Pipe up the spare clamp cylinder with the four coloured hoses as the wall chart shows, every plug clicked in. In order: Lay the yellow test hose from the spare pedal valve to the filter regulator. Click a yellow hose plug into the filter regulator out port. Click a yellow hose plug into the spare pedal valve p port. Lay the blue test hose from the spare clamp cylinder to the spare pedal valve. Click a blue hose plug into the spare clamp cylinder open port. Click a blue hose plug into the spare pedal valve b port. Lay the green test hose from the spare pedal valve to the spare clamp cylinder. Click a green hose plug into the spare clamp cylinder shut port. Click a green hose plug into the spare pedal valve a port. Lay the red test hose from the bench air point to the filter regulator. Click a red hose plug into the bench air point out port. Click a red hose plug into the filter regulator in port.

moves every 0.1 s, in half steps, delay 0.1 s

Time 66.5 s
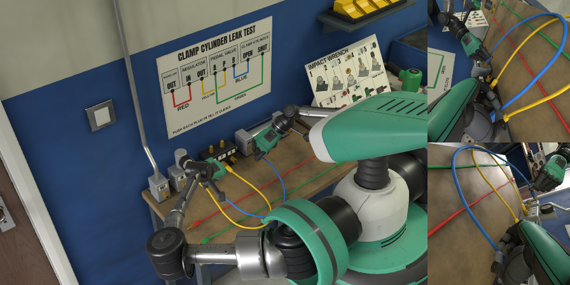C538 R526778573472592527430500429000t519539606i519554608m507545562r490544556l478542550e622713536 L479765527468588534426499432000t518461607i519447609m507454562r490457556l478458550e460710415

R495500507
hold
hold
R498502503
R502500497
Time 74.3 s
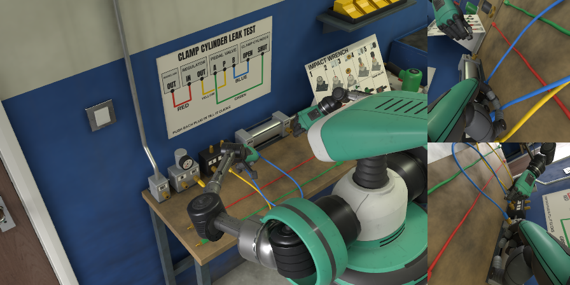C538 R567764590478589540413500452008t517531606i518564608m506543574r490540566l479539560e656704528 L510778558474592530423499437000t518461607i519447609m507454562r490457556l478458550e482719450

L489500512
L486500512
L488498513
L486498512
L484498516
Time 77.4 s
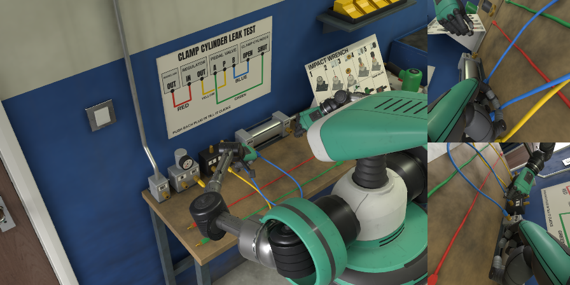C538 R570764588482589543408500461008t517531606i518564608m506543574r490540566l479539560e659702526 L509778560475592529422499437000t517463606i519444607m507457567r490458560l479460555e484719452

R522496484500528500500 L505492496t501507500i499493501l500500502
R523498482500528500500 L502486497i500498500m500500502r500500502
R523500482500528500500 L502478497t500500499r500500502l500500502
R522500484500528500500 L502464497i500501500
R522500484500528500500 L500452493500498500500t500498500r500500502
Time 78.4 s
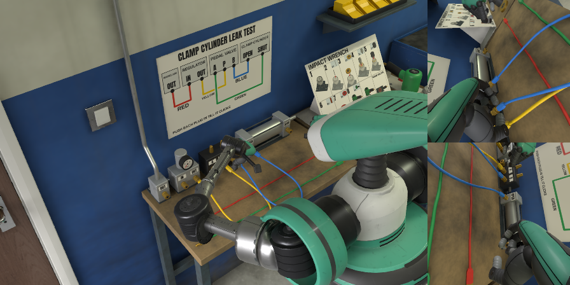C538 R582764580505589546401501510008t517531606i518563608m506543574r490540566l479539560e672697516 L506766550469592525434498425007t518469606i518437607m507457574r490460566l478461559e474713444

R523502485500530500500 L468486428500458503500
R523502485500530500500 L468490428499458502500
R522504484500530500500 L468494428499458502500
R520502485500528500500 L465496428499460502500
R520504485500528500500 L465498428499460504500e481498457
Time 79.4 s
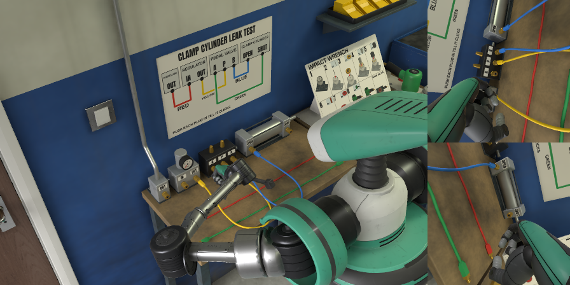C538 R594766572527589538418501558008t517531606i518563608m506543574r490540566l479539560e676695512 L489762512456590499499498400007t518469606i518437607m507457574r490460566l478461560e462714419

R520510485500528500500 L465512428499460502500
R519512487498526499500 L465516428498460503500e494500464
R518512488500524497500 L465520428498460503500e496500468
R517514490501520498500 L468524435498462503500
R515514489500518500500 L471530440499466502500
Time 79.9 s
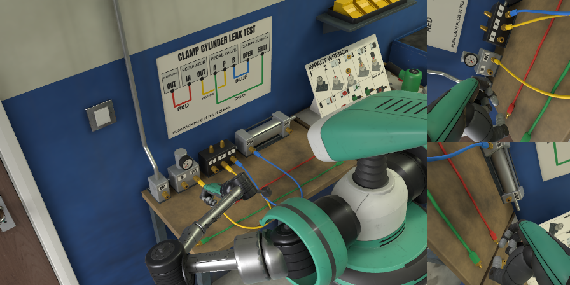C538 R599769568535588531433501575008t517531606i518563608m506543574r490540566l479539560e676696512 L480766493458589484533499406007t518469606i518437607m507457574r490460566l478461560e460715409

R513514492500516500500 L476530448499470502500
R510514493500514500500 L480530456499474502500
R509516494500512500500 L484530467499480502500
R506514495498508499500 L487526476499486502500
R504508498 L493516485
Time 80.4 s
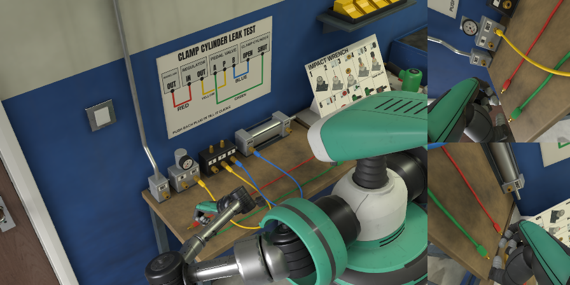C538 R602773566538589526443500582008t517531606i518563608m506543574r490540566l479539560e675697513 L475773482461589475553499416007t518469606i518437607m507457574r490460566l478461560e460717403

R501502498500502500500
hold
L500500500
hold
R496506499 L505508503
R485520497 L510520510502498501500
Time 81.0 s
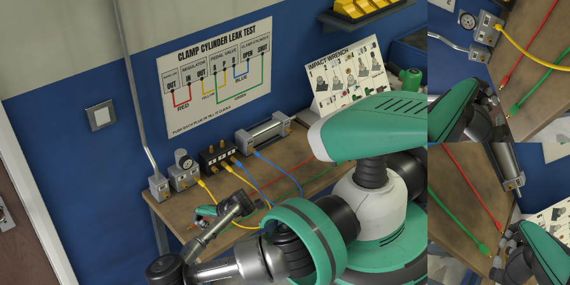C538 R603774566539588525444501583008t517531606i518563608m506543574r490540566l479539560e675697514 L474775481461588474555499416007t518469606i518437607m507457574r490460566l478461560e461718402

R476534495501500498500 L516532516
R475540494503500500500 L517538517
R481538496 L512538514
R490536497 L508536506e505510513
R497528498 L504530501
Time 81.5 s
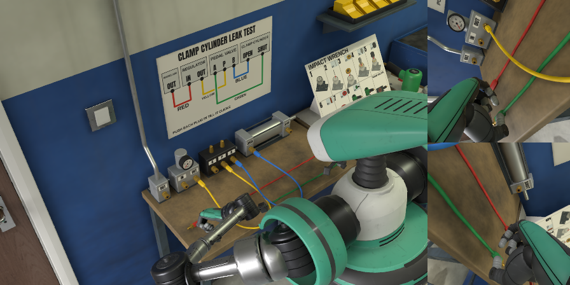C538 R598782565539588526444500583008t517531606i518563608m506543574r490540566l479539560e670702518 L478783484461588473556500417007t518469606i518437607m507457574r490460566l478461560e463723407

R500522500 L500520500
R500512500 L500512500
R500506500
L500506500500500500500i500500501
hold
hold
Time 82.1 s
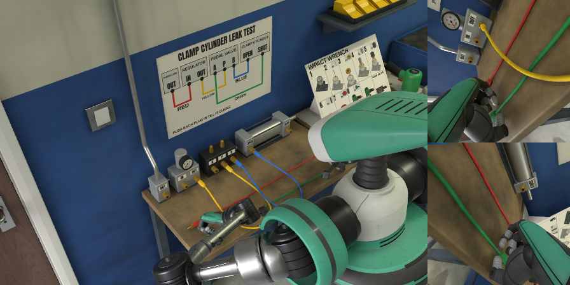C538 R598786565539588527444499583007t517531606i518563607m506543574r490540566l479539560e668704519 L478786484461588474556501417007t517469606i518437607m507457574r490460566l478461560e463723408

Rt500502501i500498501 Lt500498501i500502501
Rt500504501i500496501 Lt500496501i500504501
hold
Rt501503500i501495500 Lt501497500i501505500
Ri501495500 Li501505500
Rt501502500i501495500 Lt501498500
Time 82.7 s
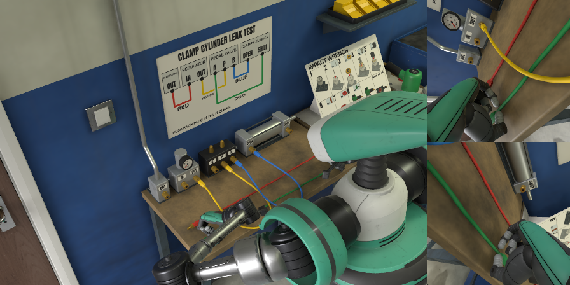C538 R597786565539588527444499583002t517535607i518559608m506543574r490540566l479539560e668704519 L478786484461588474556501417001t517465606i518441607m507457574r490460566l478461560e463723408

Ri500495500 Li500504501
Rt500502500i500496501 Lt501498500i500504501
Rt500502500i500496501 Lt500498500
Rt500503500i500496500 Lt501497500i501504500
Ri501495500
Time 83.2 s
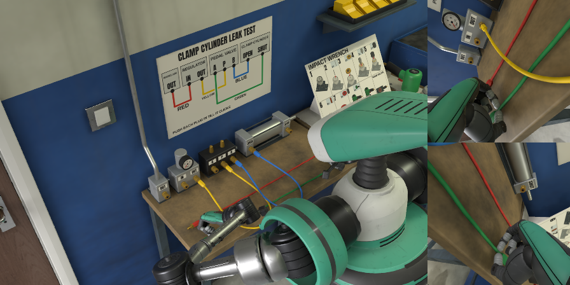C538 R597785565539588527444499583000t517536607i519555608m506543574r490540566l479539560e668704519 L478786484461588474556501417000t517463606i519445607m507457574r490460566l478461560e463723408

Rt501505499 Lt501496500
Rt501501499i500499499 Lt501500500i499500500
Rt502511494i502490494m500500498r500500498l500501499 Lt501490494i501509495m500500499r500500499l501499499
Rt503520487i504482487m500500497r500500497l500500497 Lt503482488i503517489m500500497r500500497l501500497
Rt504526481i505477482m500500497 Lt504476483i505522484l501500497
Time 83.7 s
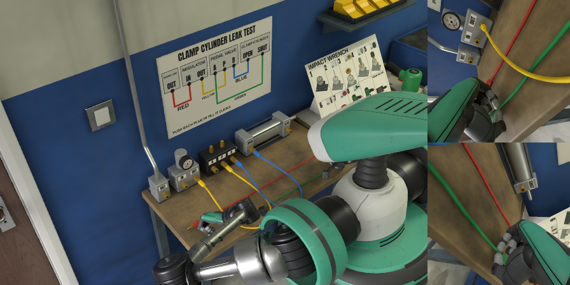C538 R597786565539588527444499583000t517537606i519554607m506543573r490540565l479539559e668704519 L478786484461588474556501417000t517462606i519446607m507456573r490460565l479461559e463723408

R501504498t504525482m500500497r500500497l501500497 L501504498m500500497r500500497l501500497
R501492498i505478483m500500497r500500497 L501494498m500500497r500500497l501500497
R500480497m500500497r500500497l501501498 L503480500m500500497
R498464499t504523483i505479484m500500497r500500497l500500498 L503464500t504476482i505522483m500500497r500500497l500500498
R497456498t503520487i504482488m500500497l500500498 L504456501t504479485i504519486m500500497l500500498
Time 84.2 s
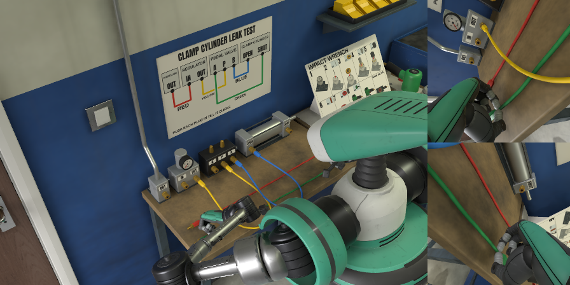C538 R597783565539588527444500583000t517538607i519553608m506544568r490540561l479540555e669704519 L478784484461588474556500417000t517461606i519447607m507456568r491460561l480461554e463723407

R498456496t502516490i503485491m500500497r500501497l500500498 L503458500t503483489i503516490m500500497r499499497l500500498
R497464498t502513493i503488493m500500497l500501498 L502464501t502487492i502512493m500500497l500499498
R498480499t502513492m500500497r500501498l500501498 L500478500t502487493m500500497r500499497
Rm500501498r499501498 Lr500499498
Rl500501499 Lm500499498r500499499l500499499
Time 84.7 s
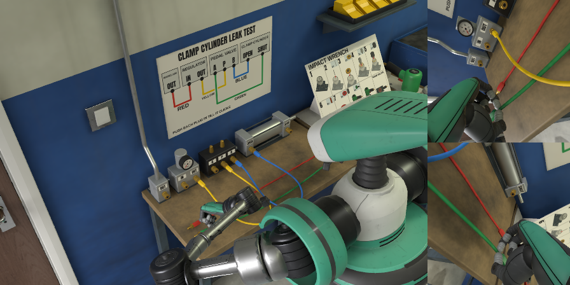C538 R597775564539588527444500583000t517538607i519553608m506544563r491541557l479540552e671701517 L479776485461588474556500417000t517462607i520447608m507456564r490459557l479460552e462721408

Rm500501499r499501499 L500500500r499498499
Rr500502499 Ll500499500
Rl500501500 Lt502487492l500499500
hold
hold
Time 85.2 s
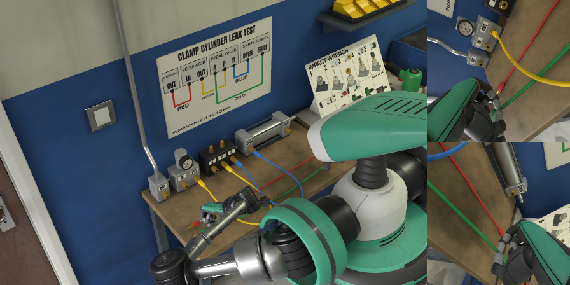C538 R597775564539588527444500583000t517538607i519553608m506545562r490543556l478542551e671701517 L479776485461588474556500417000t517462607i520447608m507455562r490457556l478458551e462721408

R500498500
R501498498 L501500498
R513498482500492500500 L514500480500504500500
R528500464500484500500 L530500458500510500500
R537500452500474500500t502514492i503487492 L545500441500520500500e496490458
R535500454500468500500t502513492i503488492 L549500442500528500500e494484454
